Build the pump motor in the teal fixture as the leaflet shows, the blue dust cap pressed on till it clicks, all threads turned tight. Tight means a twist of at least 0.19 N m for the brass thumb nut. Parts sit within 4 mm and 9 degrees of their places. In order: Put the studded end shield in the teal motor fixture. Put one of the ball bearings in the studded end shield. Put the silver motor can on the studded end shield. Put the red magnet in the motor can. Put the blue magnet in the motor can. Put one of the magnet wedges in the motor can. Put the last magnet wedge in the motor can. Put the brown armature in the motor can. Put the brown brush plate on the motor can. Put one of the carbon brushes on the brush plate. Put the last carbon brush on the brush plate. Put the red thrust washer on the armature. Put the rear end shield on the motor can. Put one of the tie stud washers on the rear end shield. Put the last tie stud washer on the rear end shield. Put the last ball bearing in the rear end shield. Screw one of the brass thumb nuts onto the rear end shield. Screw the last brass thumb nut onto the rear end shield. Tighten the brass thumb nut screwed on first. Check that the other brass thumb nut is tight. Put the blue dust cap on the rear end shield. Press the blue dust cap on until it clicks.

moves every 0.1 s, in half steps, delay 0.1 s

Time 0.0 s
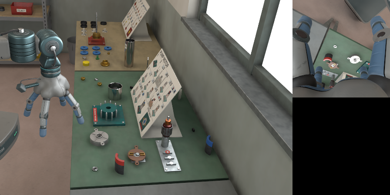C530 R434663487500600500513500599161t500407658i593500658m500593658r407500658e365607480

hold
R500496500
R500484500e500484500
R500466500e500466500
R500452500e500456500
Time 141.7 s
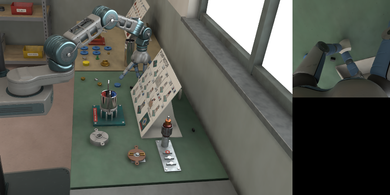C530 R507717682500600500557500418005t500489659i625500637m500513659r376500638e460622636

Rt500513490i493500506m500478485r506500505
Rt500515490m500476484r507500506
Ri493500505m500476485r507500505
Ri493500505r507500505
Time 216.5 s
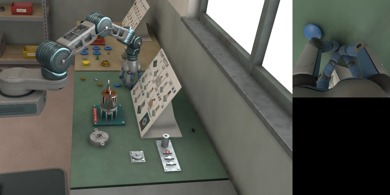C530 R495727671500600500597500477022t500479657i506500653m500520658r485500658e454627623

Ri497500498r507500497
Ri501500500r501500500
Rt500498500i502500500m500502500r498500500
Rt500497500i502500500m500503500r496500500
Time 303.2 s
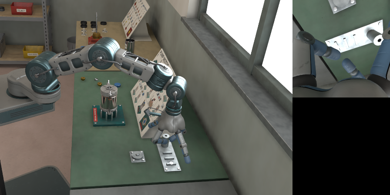C530 R539710514499600501584501554012t500485627i624500638m500516627r376500638e471622531

R520558488
R508536499500502497500
R504512501
hold
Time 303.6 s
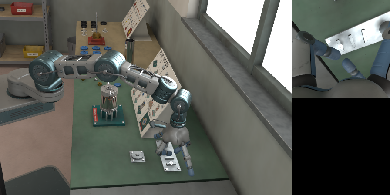C530 R543720511500600500586500551012t500485627i624500638m500516627r376500638e476634530

hold
hold
hold
R500524500
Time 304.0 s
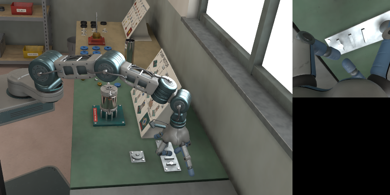C530 R543720511500600500586500551012t500485627i624500638m500516627r376500638e476634530

R500548497
R503552497
R501540498
R499528502
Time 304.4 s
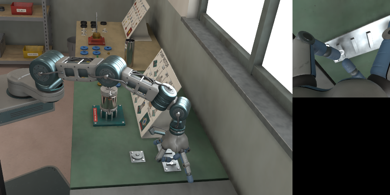C530 R543728511500600500586500551012t500485627i624500638m500516627r376500638e478639530

R500518500
R500510500
hold
Rt500499501m500500501
hold
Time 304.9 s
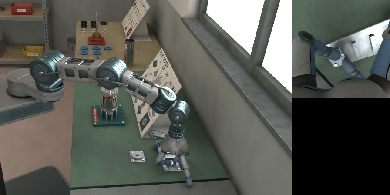C530 R543732511500600500586500551011t500485627i624500638m500515626r376500638e478641530

Rt500504501m500496501
hold
Rt500504501m500496501
Rt500499500m500500501
Rt500500499i497500503m500498498r502500502
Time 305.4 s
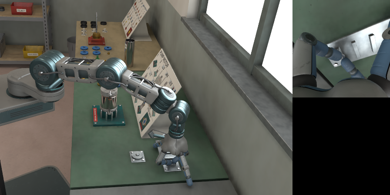C530 R543731511500600500586500551005t500488627i624500638m500512627r376500638e478641530

Rt500501498i493500506m500498497r505500504
Rm500498498r507500506
Ri493500505r507500505
Ri493500505r507500505
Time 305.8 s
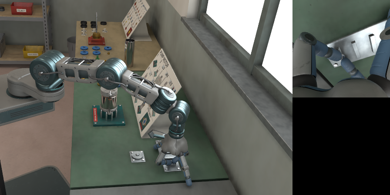C530 R543732511500600500586500551005t500488626i619500642m500512626r381500642e478641530

Ri493500505r507500505
hold
R500500500i493500505
R500494500
R500488500
R500484500i493500505r506500504
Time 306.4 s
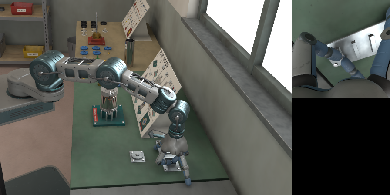C530 R543731511500600500586500551005t500488626i616500644m500512626r385500645e478641530

R500480500i493500505r505500504
R499472502i493500504r505500503
R497462503i493500504r505500503
R488450511i494500504r506500504
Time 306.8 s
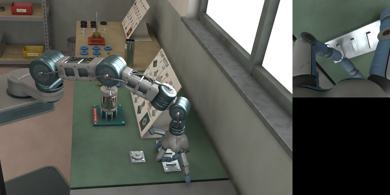C530 R543727511500600500586500551005t500488626i608500650m500512626r391500649e477638530

R477442522e475438503
R459438541500502500500e460420508
R442438556
R434442565
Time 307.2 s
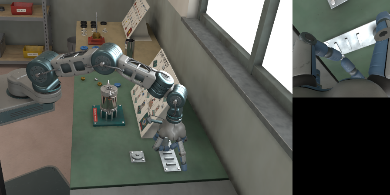C530 R538715516501600500586500550005t500488626i603500653m500512626r396500653e472624531

R433448569500500503500
R432454571
R432454574500498503500
R432454574502496501500
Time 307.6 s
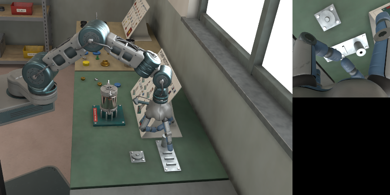C530 R524704530501600499587500550005t500488626i603500654m500512626r397500653e459606537

R435454576502494501500
R437454578502492501500
R440456580500490503500e443466523
R440460583502488504500
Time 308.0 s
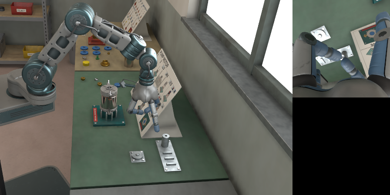C530 R510694546501600499585499553005t500488626i603500654m500512626r397500653e446595544

R442462584502486504500
R444466588502484501500
R442470590502484501500
R444472588502484501500
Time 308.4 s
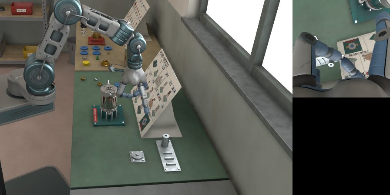C530 R497686564501600500579500561005t500488626i603500654m500512626r397500653e434589548

R445474589500484503500
R444476591499484502500
R442478590500484500500
R441482589502482501500
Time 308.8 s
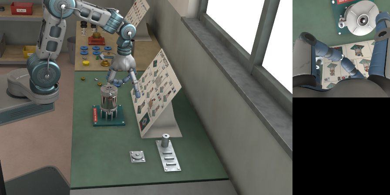C530 R485680583500600499571500570005t500488626i603500654m500512626r397500653e427585553

R441488586500482503500
R446504579500484503500
R454520569502486501500
R470538543502490501500
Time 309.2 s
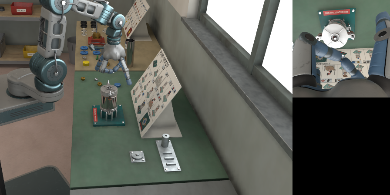C530 R473678601500600499562500578005t500488626i603500654m500512626r397500653e424584557

R486548520
R498534506
R500512500
hold
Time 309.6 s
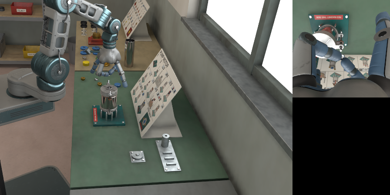C530 R468686607499600500559501581005t500488626i603500654m500512626r397500653e426585562

hold
R500514500
R500526500
R500526500500498500500e509508508
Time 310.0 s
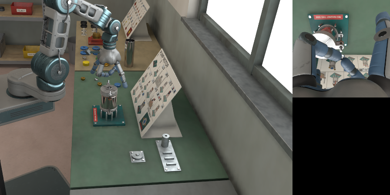C530 R468687607500600500559500581005t500488626i603500654m500512626r397500653e427585562

R500518500e504510501
R500514500
R502512501
R500510500
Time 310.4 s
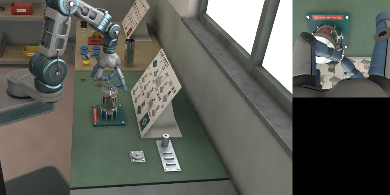C530 R468692607500600500558500582005t500488626i603500654m500512626r397500653e428587563

hold
R500500500
hold
hold
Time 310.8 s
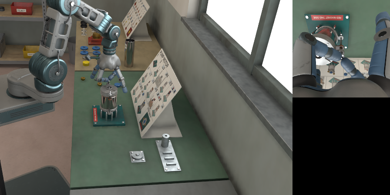C530 R469693607500600500558500582005t500488626i603500654m500512626r397500653e429587564

hold
R500514500
R500524500
R500518500
R500506500
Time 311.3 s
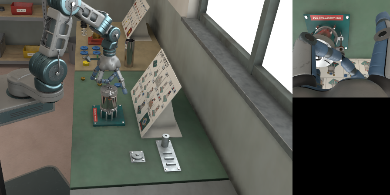C530 R469696607500600500558500582005t500488626i603500654m500512626r397500653e430587565

hold
hold
Rt500501500m500499499
Rt500501500m500501500
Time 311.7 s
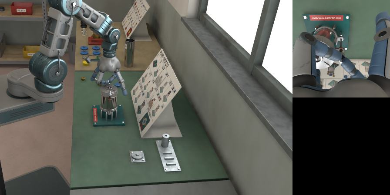C530 R469697607500600500558500582005t500488626i603500654m500512626r397500653e430587565

Rt500498500m500502500
Rm500502500
hold
Rt500498500i508500495m500501500r492500495
Rt500499501i514500491m500501501r486500491
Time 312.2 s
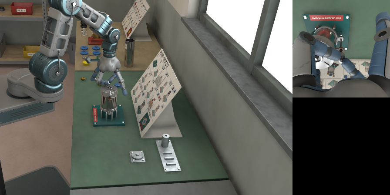C530 R469697607500600500558500582008t500487626i603500654m500514626r397500653e430587565

Rt500499501i514500490r486500490
R500496500t500499501i513500490r488500491
R500488500
R500476500i506500495r495500496
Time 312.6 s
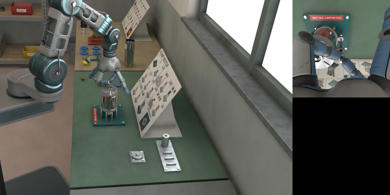C530 R469696607500600500558500582011t500485627i617500644m500515627r383500644e430587565

R500462500i504500497r496500497
R500454500
R500452500i502500498m500501500r498500498
R500464500
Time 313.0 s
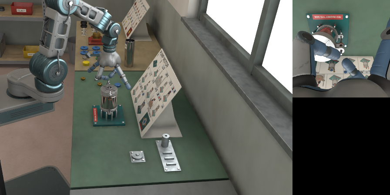C530 R469689607500600500558500582011t500485627i623500639m500515627r377500639e427586562

R500482500
hold
hold
R500486500
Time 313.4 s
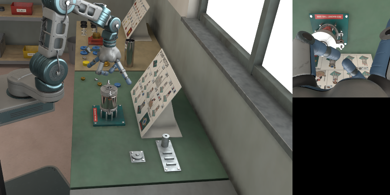C530 R469684607500600500558500582012t500485627i624500638m500516627r376500639e425585560

R500472500
R500464500
R500468500
R502480501
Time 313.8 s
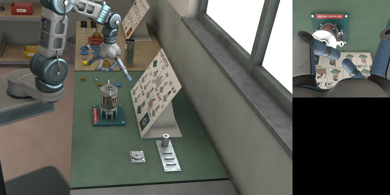C530 R468679607500600500558500582012t500485627i624500638m500516627r376500638e424585559

hold
hold
hold
Rt500498504m500502504
Rt500483520m500517520
